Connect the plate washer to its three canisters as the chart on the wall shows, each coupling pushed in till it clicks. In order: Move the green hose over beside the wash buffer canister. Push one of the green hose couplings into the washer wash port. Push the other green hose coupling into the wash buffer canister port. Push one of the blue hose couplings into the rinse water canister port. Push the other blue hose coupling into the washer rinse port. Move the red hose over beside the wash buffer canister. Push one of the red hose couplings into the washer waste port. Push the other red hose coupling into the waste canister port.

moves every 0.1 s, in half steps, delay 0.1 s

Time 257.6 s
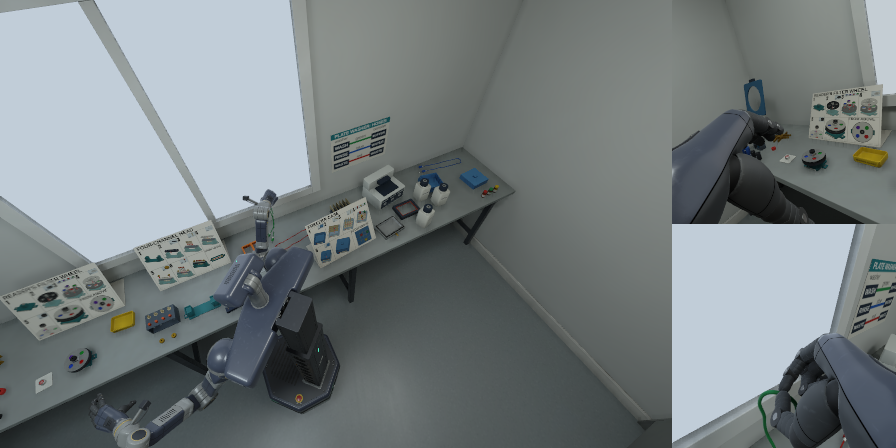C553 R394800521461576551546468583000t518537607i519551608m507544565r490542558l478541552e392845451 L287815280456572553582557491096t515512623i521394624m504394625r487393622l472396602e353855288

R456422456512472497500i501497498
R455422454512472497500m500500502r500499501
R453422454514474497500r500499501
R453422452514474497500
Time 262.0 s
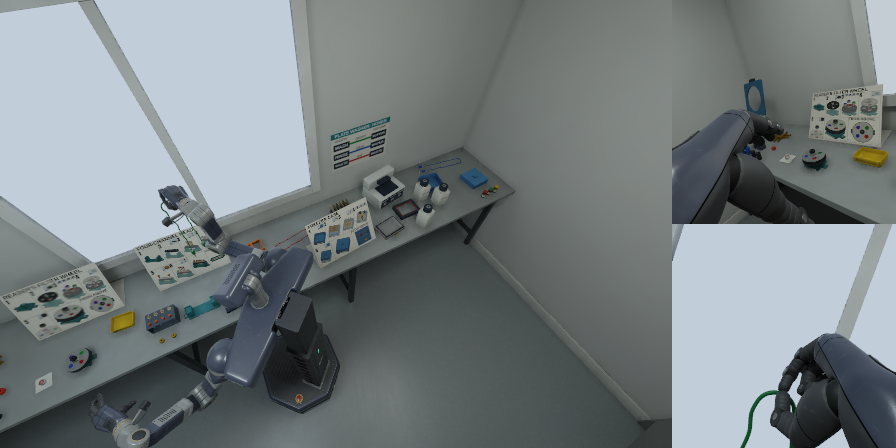C553 R323718443429564530460430559000t518537607i520551609m507544568r490542560l478540555e361777432 L287815280456572553582557491096t515512623i521394624m504394625r487393622l472396602e353855288

B493494485
B489491474
B484487465
B480484457
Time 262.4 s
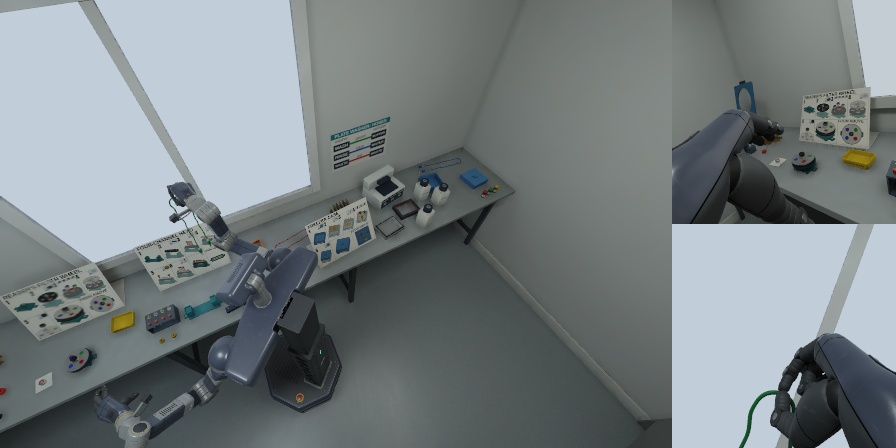C553 R332718450431564534464430561000t518537607i520551609m507544568r490542560l478540555e368777436 L287816290459572556581557486096t515512623i521394624m504394625r487393622l472396602e353855293

B477481449
B474480442
B471478435
B468476430
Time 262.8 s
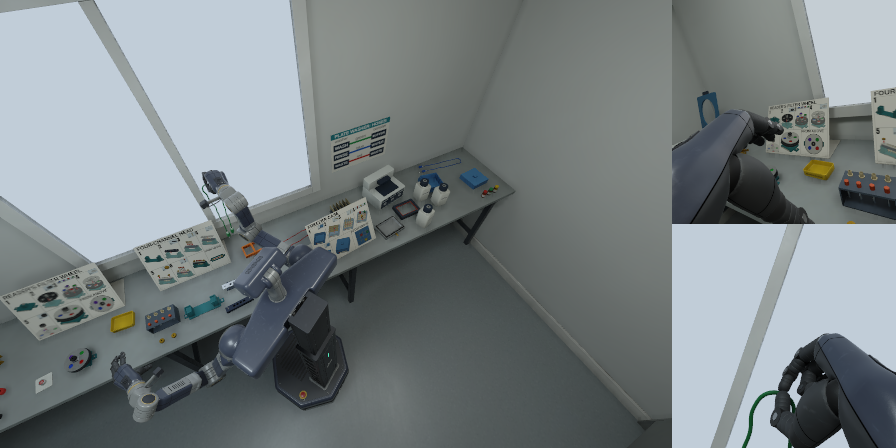C553 R363718469438564544474430566000t518537607i520551609m507544568r490542560l478540555e394777448 L292816318468572561578557473096t515512623i521394624m504394625r487393622l472396602e357855309

B466474426
B465473423
B464473421
B463473421
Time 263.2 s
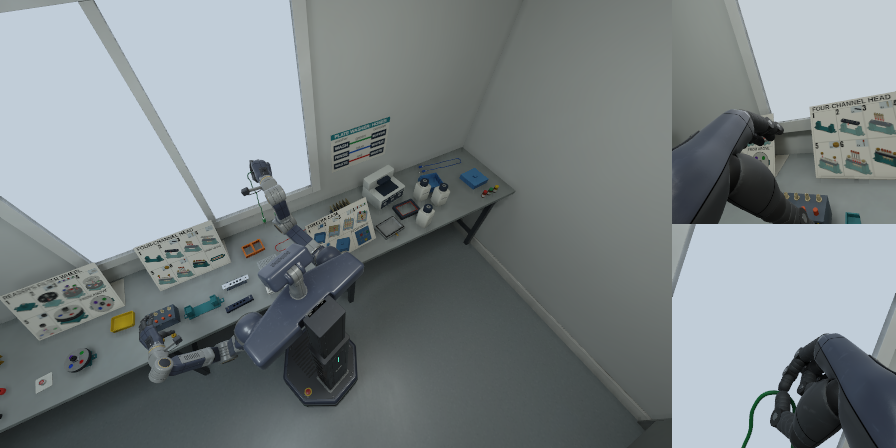C553 R411718487450564558490430570000t518537607i520551609m507544568r490542560l478540555e434777459 L307815356483572567569557456096t515512623i521394624m504394625r487393622l472396602e368855331

B464473421
B465473423
B466474426
B468476430
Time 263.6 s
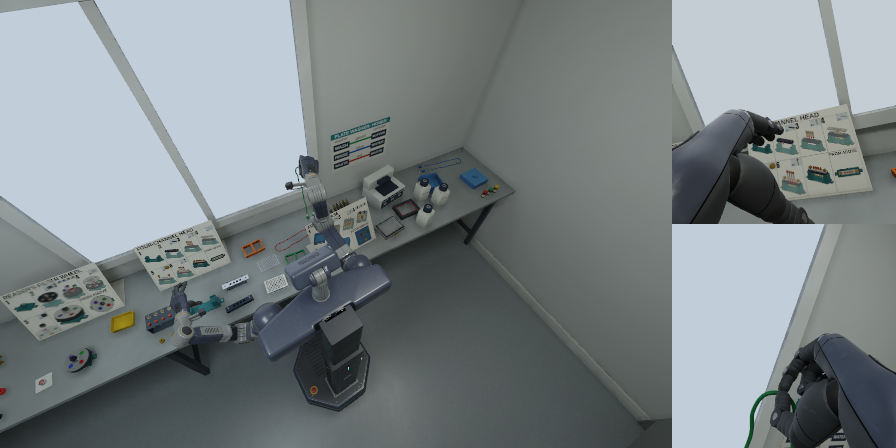C553 R463718492465564568508430571000t518537607i520551609m507544568r490542560l478540555e479777459 L331815390500572569557557441096t515512623i521394624m504394625r487393622l472396602e384855352

B470478435
B473480442
B477482449
B481484456
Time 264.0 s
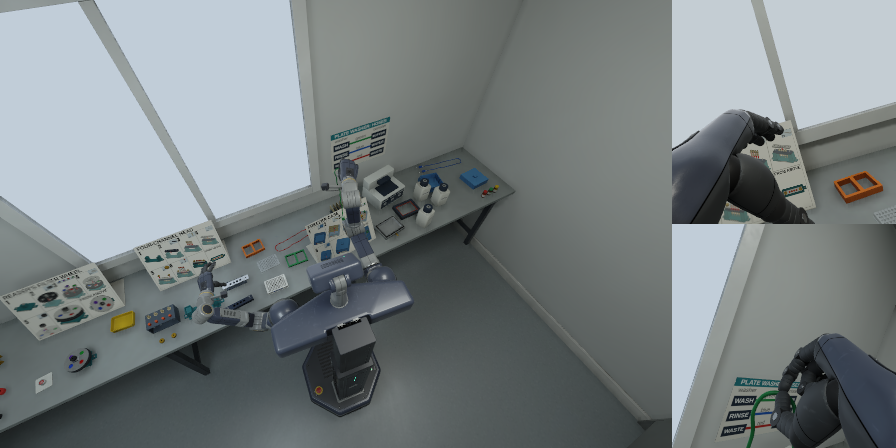C553 R505718487478564573521430568000t518537607i520551609m507544568r490542560l478540555e516777452 L355815413513572568544557431096t515512623i521394624m504394625r487393622l472396602e401855366

B485487465
B489490474
B493494484
B497498493
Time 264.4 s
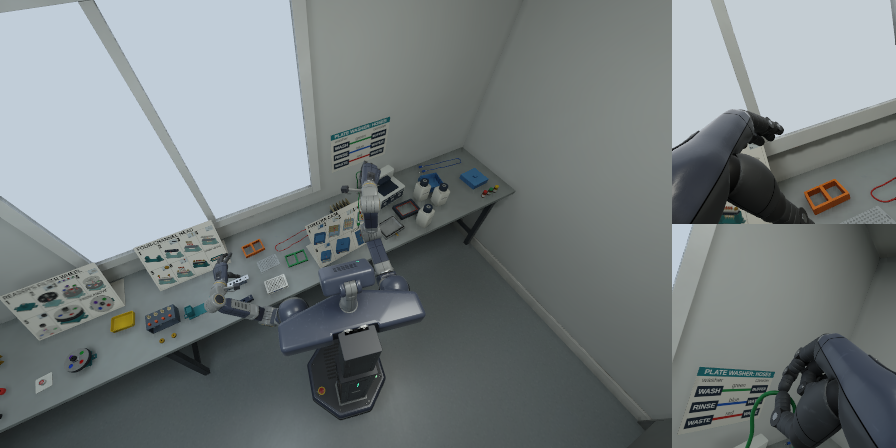C553 R526718482486564575528430565000t518537607i520551609m507544568r490542560l478540555e535777445 L370815423520572566537557427096t515512623i521394624m504394625r487393622l472396602e411855372

hold
hold
hold
hold
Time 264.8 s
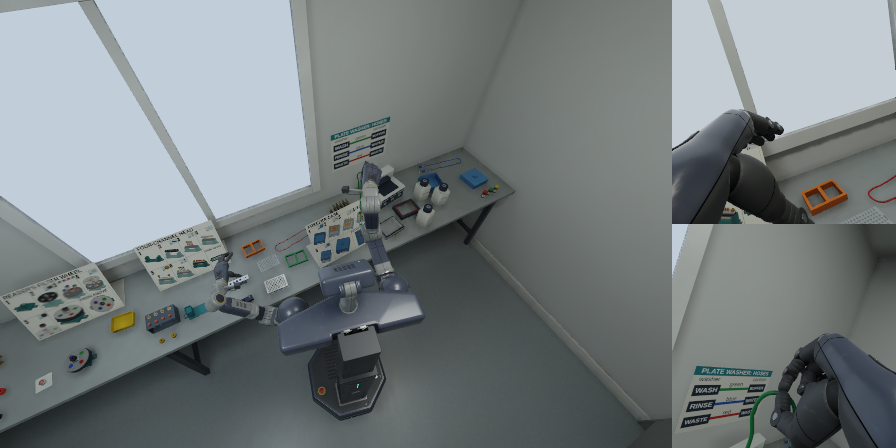C553 R525718482486565575528430565000t518537607i520551609m507544568r490542560l478540555e537777444 L369816423520572566537557426096t515512623i521394624m504394625r487393622l472396602e412855373

hold
hold
hold
hold
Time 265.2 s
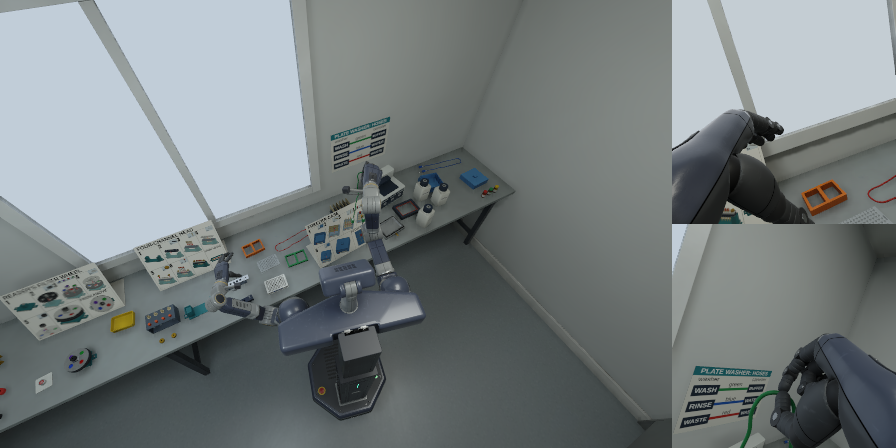C553 R526718482486564575528430565000t518537607i520551609m507544568r490542560l478540555e537777444 L370815423520572566537557427096t515512623i521394624m504394625r487393622l472396602e412855373

R502500500 B501496500
B503488500
B506479500
B508471499
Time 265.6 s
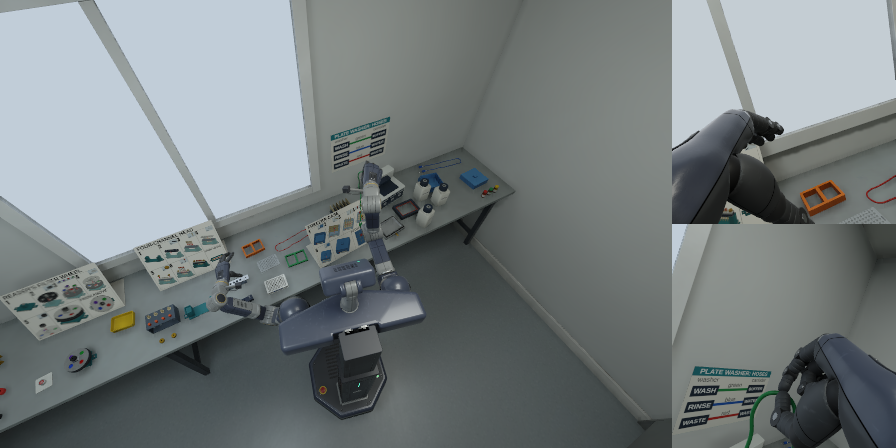C553 R526717482487564575528429565000t518537607i520551609m507544568r490542560l478540555e539777445 L371816424521572566537557427096t515512623i521394624m504394625r487393622l472396602e414855374

B510464499
B512458499
B514453499
B515447498
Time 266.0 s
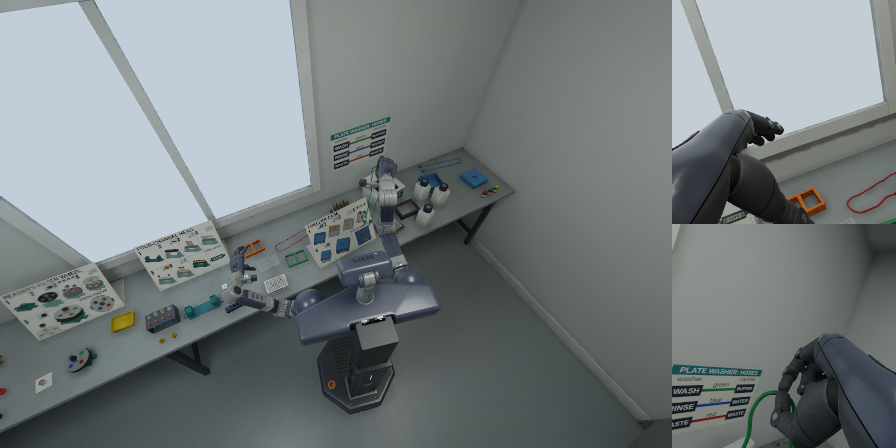C553 R545718492487564575528430565000t518537607i520551609m507544568r490542560l478540555e554778452 L389815434520572566537557426096t515512623i521394624m504394625r487393622l472396602e428855382

B516442498
B517439499
B517436499
B518434498
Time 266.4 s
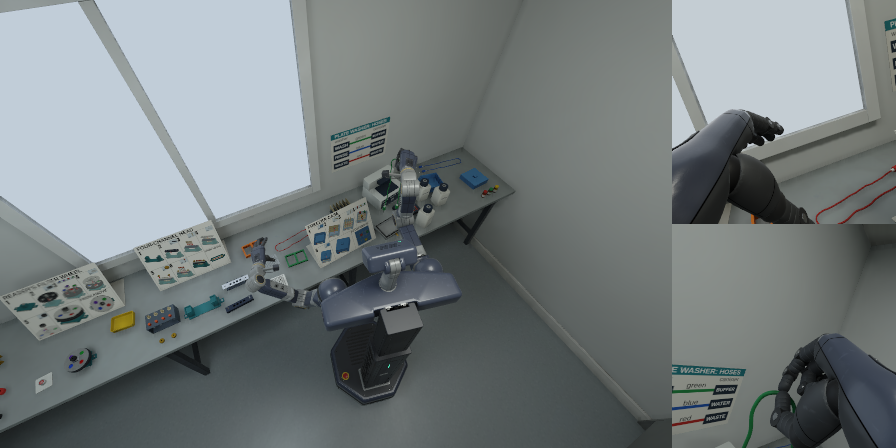C553 R569718504487564575529430565000t518537607i520551609m507544568r490542560l478540555e577777464 L413815447521572566536557426096t515512623i521394624m504394625r487393622l472396602e451855394

B519433498
B519434498
B518435498
B517437498
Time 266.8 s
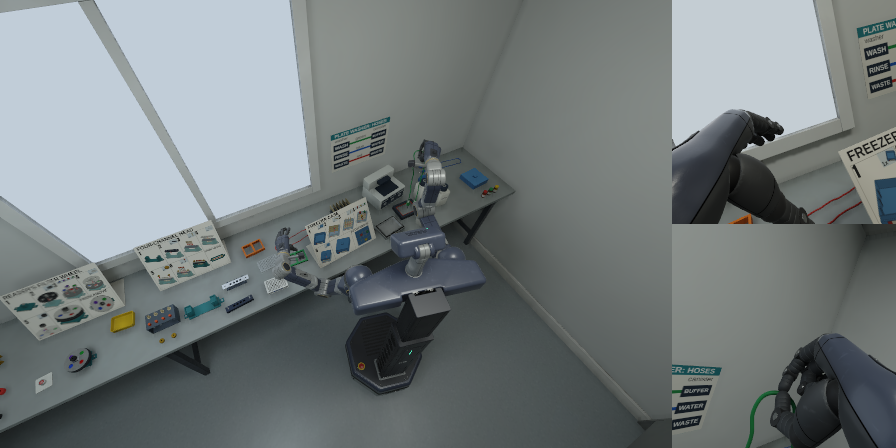C553 R597718519487564575529430565000t518537607i520551609m507544568r490542560l478540555e604777478 L440815462521572566536557426096t515512623i521394624m504394625r487393622l472396602e479855409

B517439499
B516443499
B514448499
B512454499
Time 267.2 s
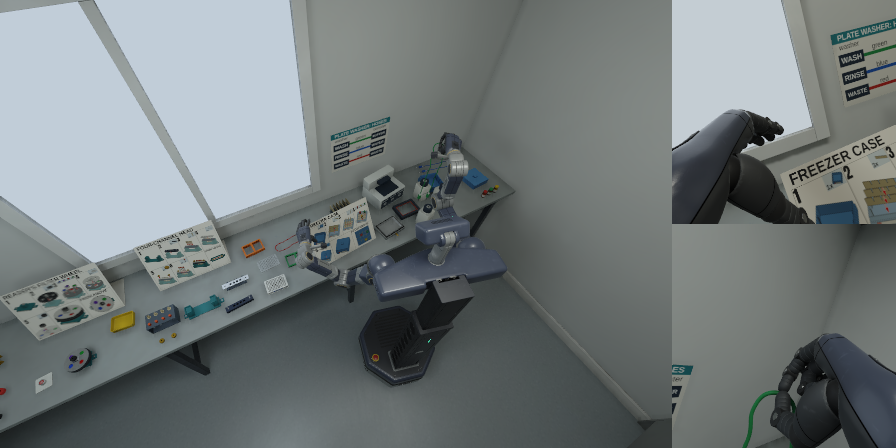C553 R623718531488564576529430565000t518537607i520551609m507544568r490542560l478540555e630777491 L465815475521572566535557426096t515512623i521394624m504394625r487393622l472396602e504855422

B511460499
B510467499
B508474499
B505482499
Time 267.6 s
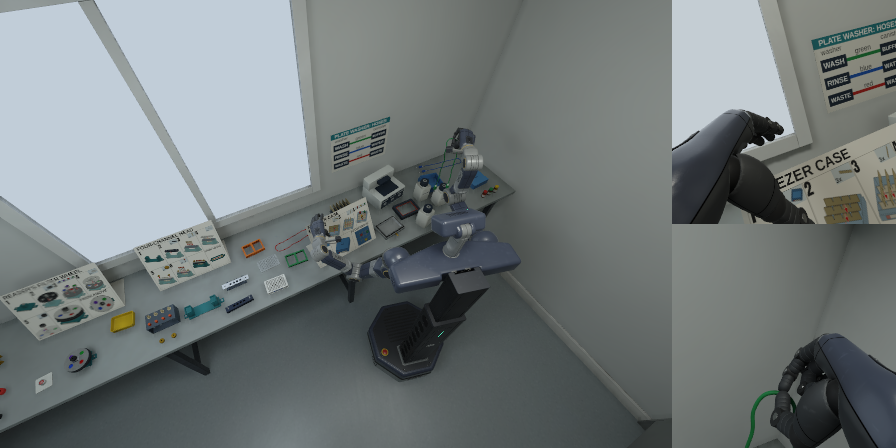C553 R639718539488564576530430565000t518537607i520551609m507544568r490542560l478540555e647777500 L481815484521572566535557426096t515512623i521394624m504394625r487393622l472396602e521855431

B502490500
hold
B500499500
B501499500
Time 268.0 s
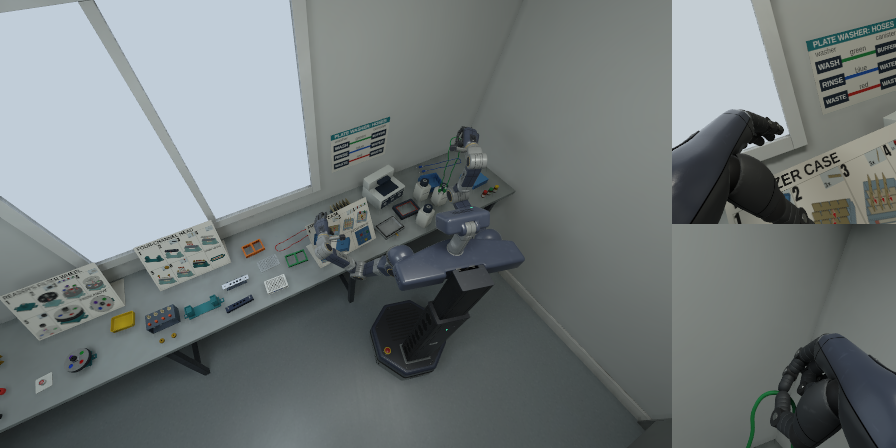C553 R642718541488564575530430565000t518537607i520551609m507544568r490542560l478540555e652777502 L485815485521572566535557426096t515512623i521394624m504394625r487393622l472396602e526855434

B501497500
B501496500
B501495500
B502494500
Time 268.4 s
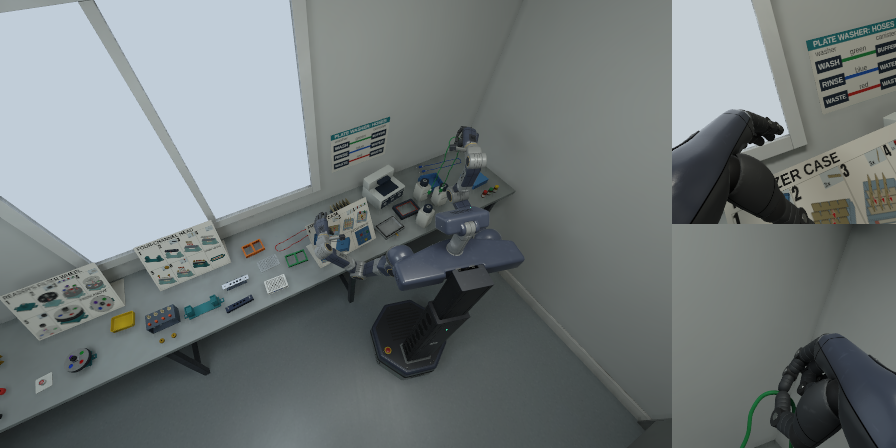C553 R643718541488564576529430565000t518537607i520551609m507544568r490542560l478540555e653777503 L485816486522572566535557426096t515512623i521394624m504394625r487393622l472396602e527855434

B502494500
B502493500
B502492499
B502492499
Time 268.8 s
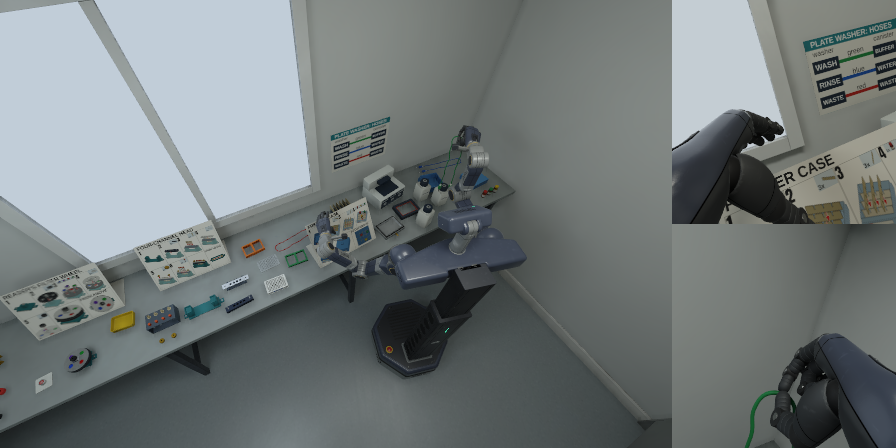C553 R645718542488564576529430565000t518537607i520551609m507544568r490542560l478540555e655777504 L488816487522572566535557426096t515512623i521394624m504394625r487393622l472396602e529855436

B502491500
B503491500
B503490500
B503490500
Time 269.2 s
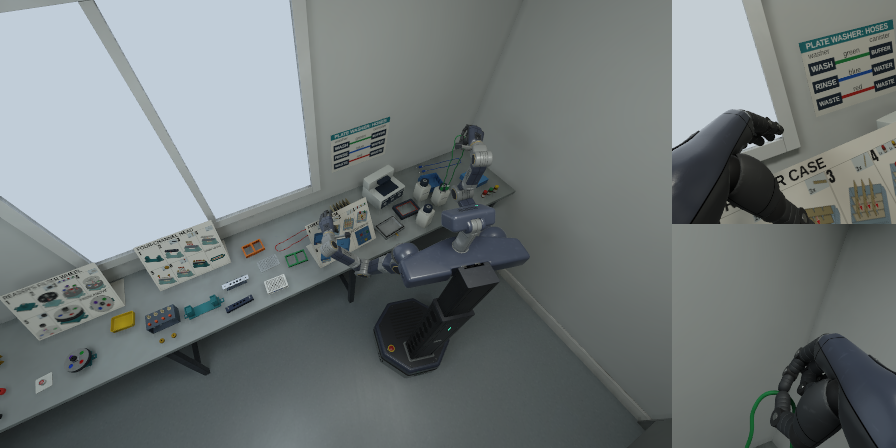C553 R649718544488564576529430565000t518537607i520551609m507544568r490542560l478540555e659777506 L491815489522572566535557426096t515512623i521394624m504394625r487393622l472396602e533855438

B503490500
B503490499
B503490499
B503490500
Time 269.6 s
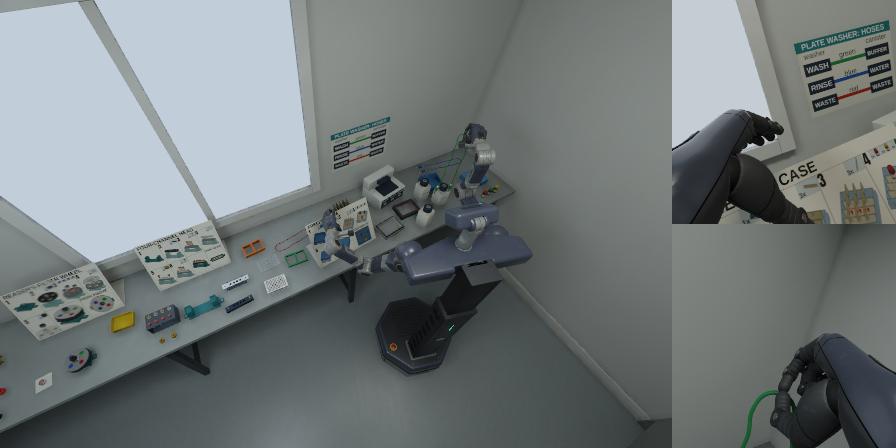C553 R653718547488564576530430565000t518537607i520551609m507544568r490542560l478540555e663777508 L496816492522572566535557426096t515512623i521394624m504394625r487393622l472396602e537855440

B502490500
B502490500
B503491500
B503492500
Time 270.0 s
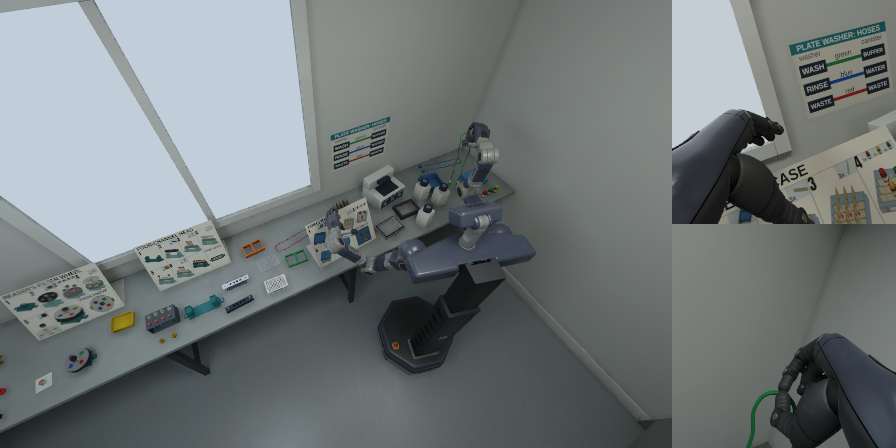C553 R658718548488564576530430565000t518537607i520551609m507544568r490542560l478540555e667777510 L500815494522572566535557426096t515512623i521394624m504394625r487393622l472396602e541855442

B502492500
B502493500
B502494500
B501494499
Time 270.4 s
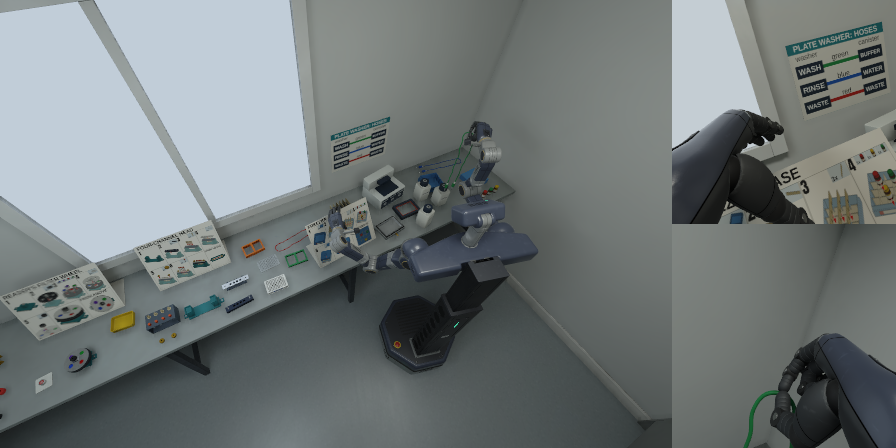C553 R661718550488564576530430565000t518537607i520551609m507544568r490542560l478540555e671777511 L503815495522572566535557426096t515512623i521394624m504394625r487393622l472396602e544855444

B501495500
B501496500
B501497500
hold
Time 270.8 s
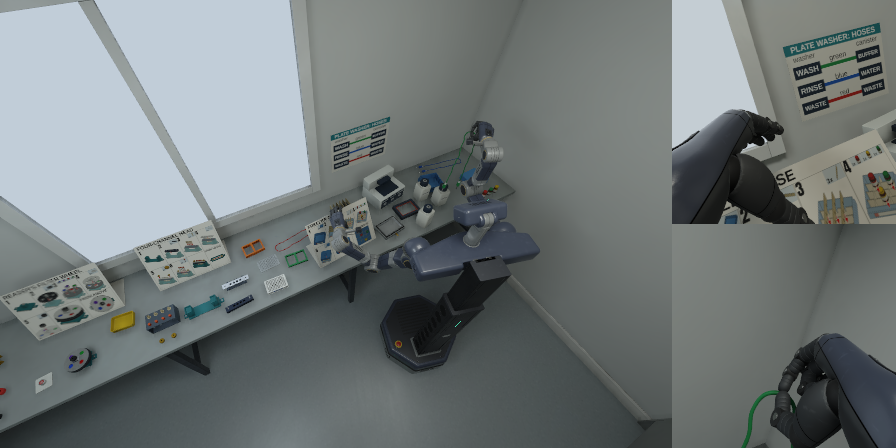C553 R663718551488564576530430565000t518537607i520551609m507544568r490542560l478540555e673777512 L505815496522572566535557426096t515512623i521394624m504394625r487393622l472396602e546855445

B500499500
hold
hold
B501499500
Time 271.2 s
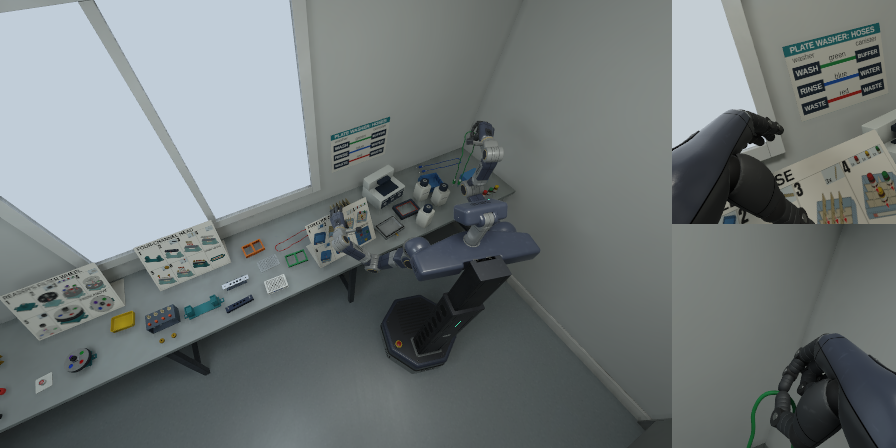C553 R663718551488564576530430565000t518537607i520551609m507544568r490542560l478540555e673777513 L505815497522572566535557426096t515512623i521394624m504394625r487393622l472396602e547855445

hold
B501499500
B500498500
hold
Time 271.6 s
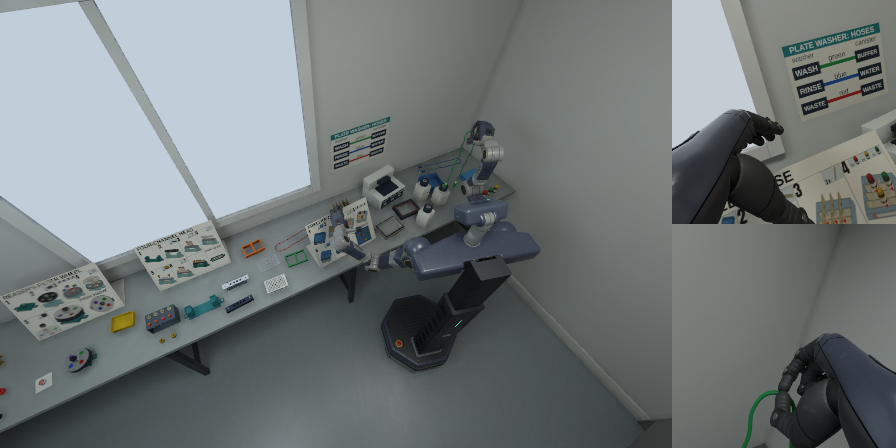C553 R663718552488564576530430565000t518537607i520551609m507544568r490542560l478540555e674777513 L506816497522572566535557426096t515512623i521394624m504394625r487393622l472396602e547855445

B501498500
B501497500
B501497500
B501497500
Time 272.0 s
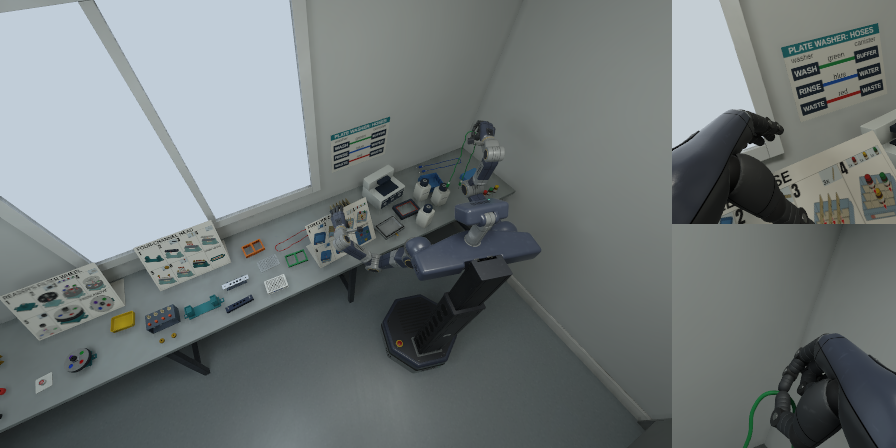C553 R664718552488564576530430564000t518537607i520551609m507544568r490542560l478540555e675777513 L507816497522572566535557426096t515512623i521394624m504394625r487393622l472396602e548855446

B501496500
B501496500
B501496500
B501496499
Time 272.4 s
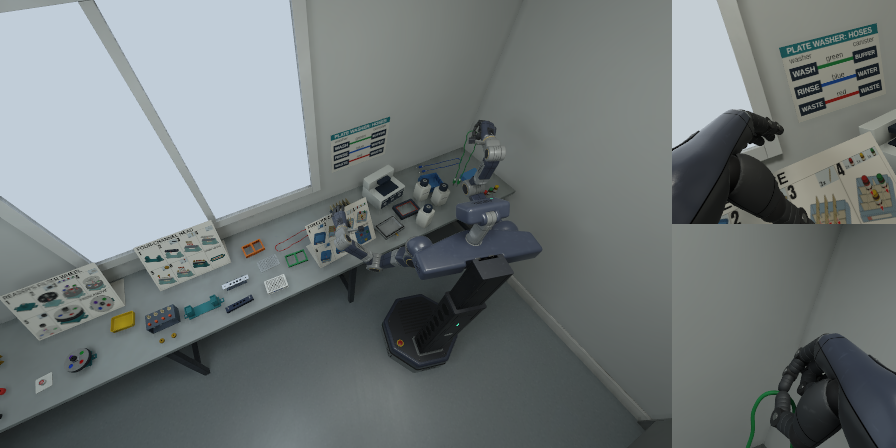C553 R666718553488564576530430565000t518537607i520551609m507544568r490542560l478540555e676777514 L508815498522572566535557426096t515512623i521394624m504394625r487393622l472396602e550855447

B501495500
B501495500
B501495500
B502496500
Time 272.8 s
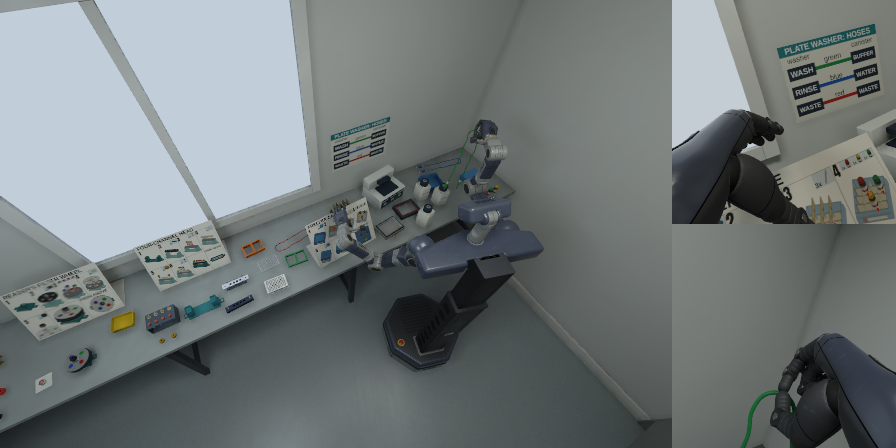C553 R668718554488564576530430564000t518537607i520551609m507544568r490542560l478540555e678777515 L510815499522572566535557426096t515512623i521394624m504394625r487393622l472396602e551855447

B502495500
B501495500
B501495500
B502495500
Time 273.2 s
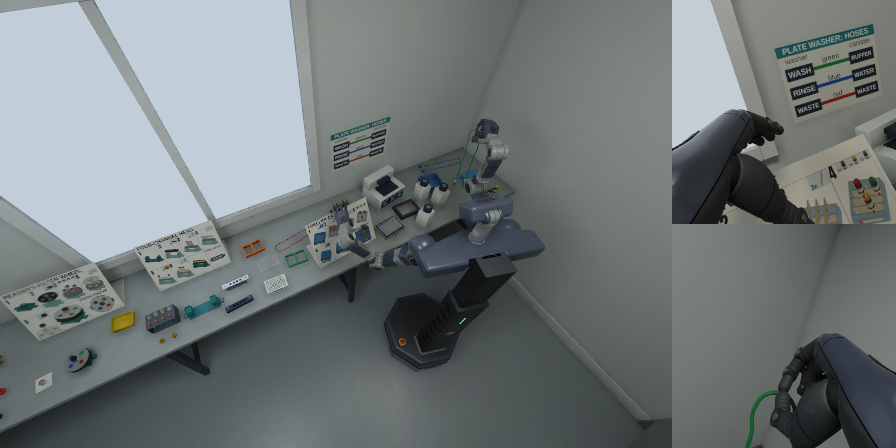C553 R670718555488564576530430565000t518537607i520551609m507544568r490542560l478540555e680777516 L512816500522572565535557426096t515512623i521394624m504394625r487393622l472396602e553855448

B502495499
B501495499
B501495500
B501495500
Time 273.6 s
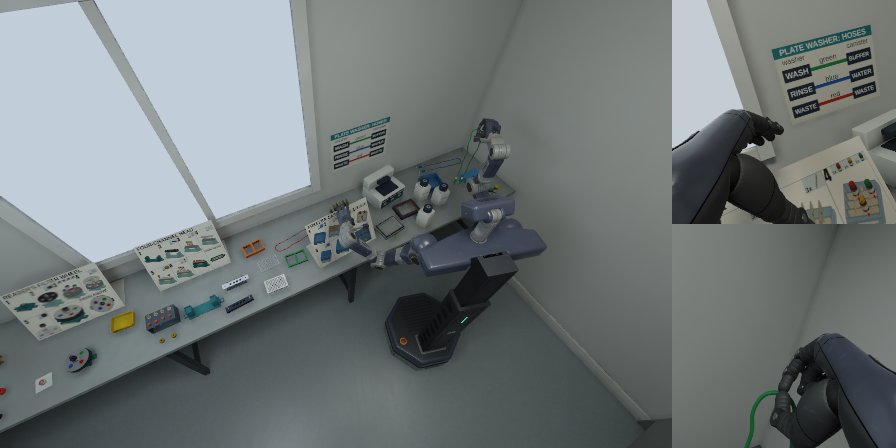C553 R672718556489564576530430564000t518537607i520551609m507544568r490542560l478540555e682777517 L514816502522572565535557425096t515512623i521394624m504394625r487393622l472396602e556855450

B501495500
B502495500
B502495500
B501495500
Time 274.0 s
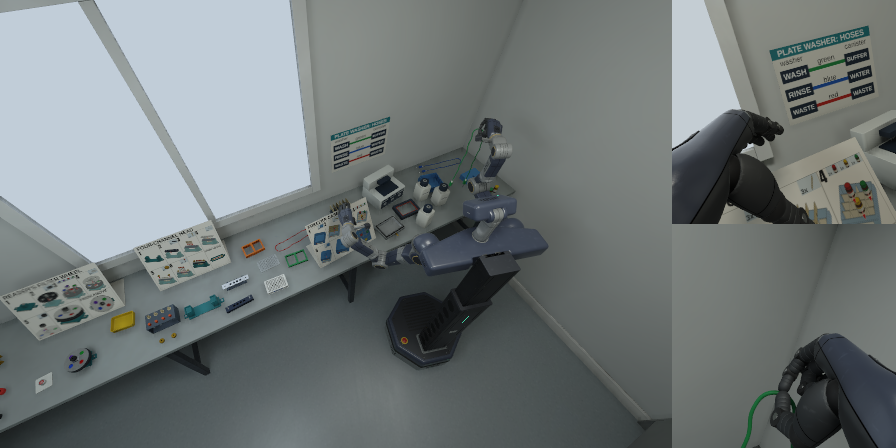C553 R674718556489564576530430564000t518537607i520551609m507544568r490542560l478540555e684777518 L516815502522572566535557426096t515512623i521394624m504394625r487393622l472396602e558855451

B501495500
B501496500
B501496500
B501496500
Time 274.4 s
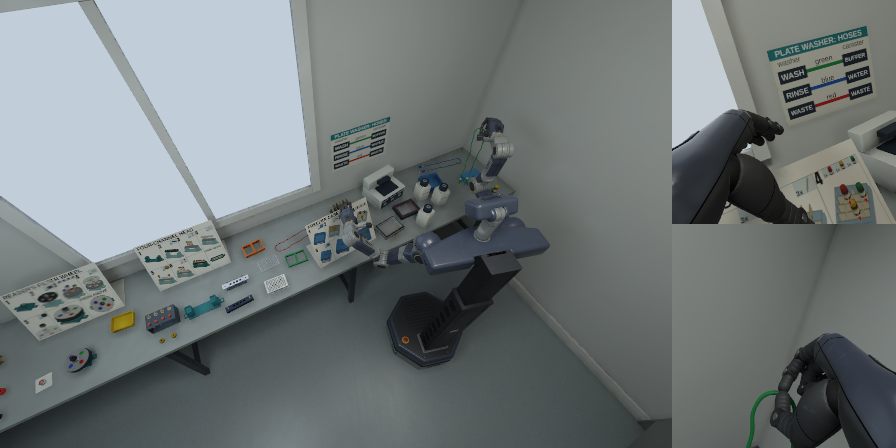C553 R676718558489564576530430564000t518537607i520551609m507544568r490542560l478540555e686777519 L518815503522572566535557425096t515512623i521394624m504394625r487393622l472396602e560855452

B501497500
B501497500
B501497500
B501497500
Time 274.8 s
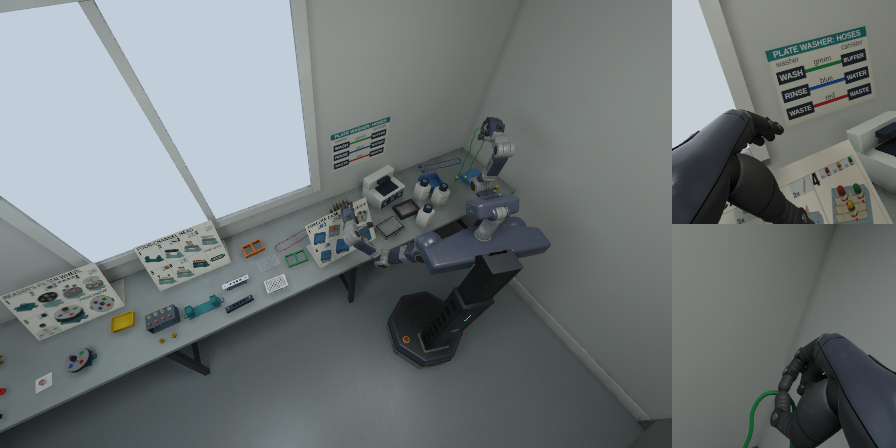C553 R678718558489564576530430564000t518537607i520551609m507544568r490542560l478540555e688777520 L520816504522572566535557425096t515512623i521394624m504394625r487393622l472396602e561855452

B501498500
B501498500
hold
B500498500
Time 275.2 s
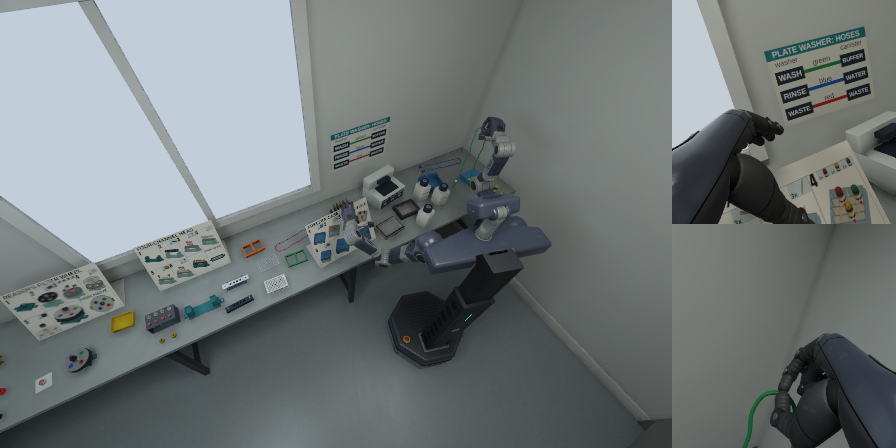C553 R679718559489564576530430564000t518537607i520551609m507544568r490542560l478540555e689777520 L521815505522572566535557425096t515512623i521394624m504394625r487393622l472396602e562855453

hold
hold
hold
B501498500
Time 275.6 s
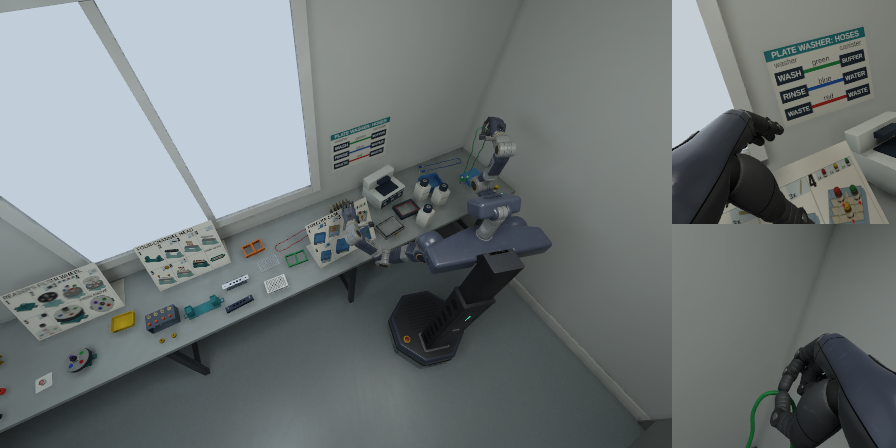C553 R679718559489564576530430564000t518537607i520551609m507544568r490542560l478540555e689777520 L521815505522572566535557426096t515512623i521394624m504394625r487393622l472396602e562855453

B502492499
B505482499
B508473499
B510465499
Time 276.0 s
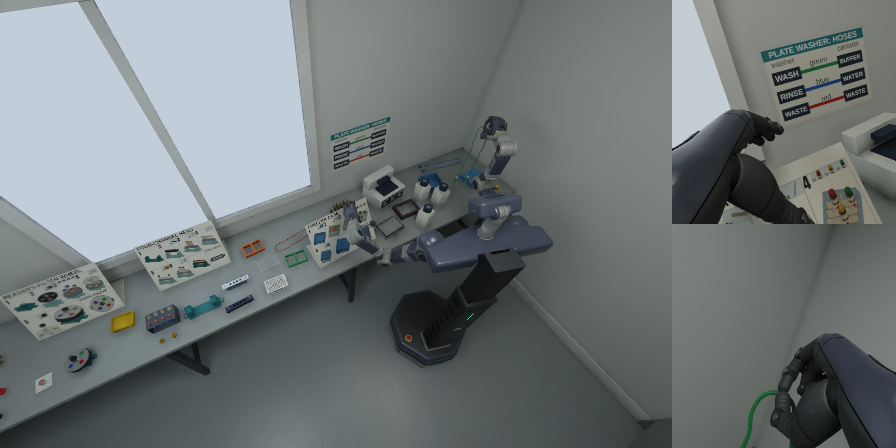C553 R683717561489564576530429564000t518537607i520551609m507544568r490542560l478540555e693777522 L525816507523572566535557426096t515512623i521394624m504394625r487393622l472396602e566855455

B511458499
B513451499
B515445499
B517441499
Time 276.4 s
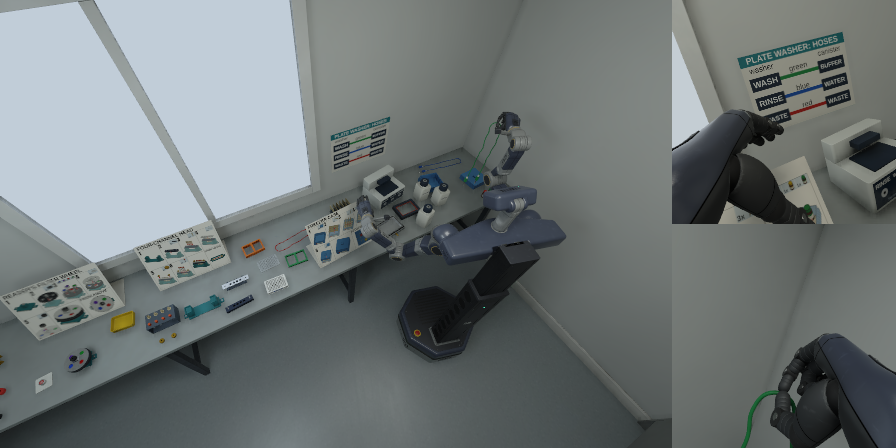C553 R703718570489564576530430564000t518537607i520551609m507544568r490542560l478540555e710778530 L545816517523572565534557425096t515512623i521394624m504394625r487393622l472396602e583855464

B518438498
B518435498
B518434498
B518435499
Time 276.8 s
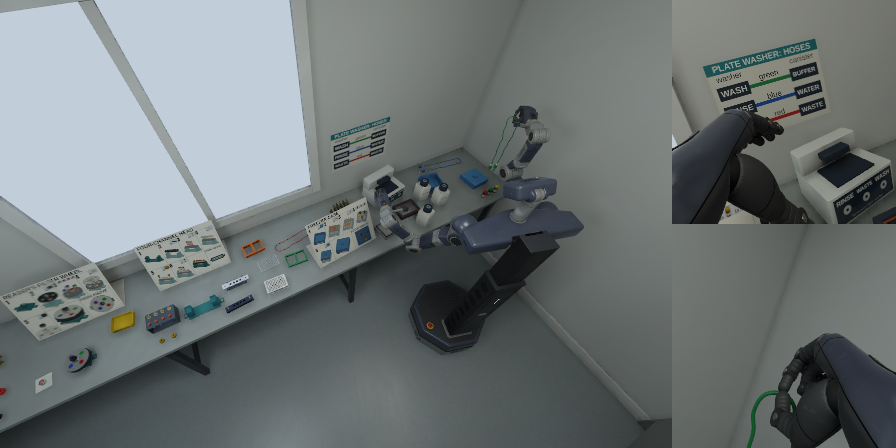C553 R730718584489564576530430564000t518537607i520551609m507544568r490542560l478540555e736777543 L571816531523572565534557425096t515512623i521394624m504394625r487393622l472396602e609855477

B518437498
B517440498
B515444499
B514449499
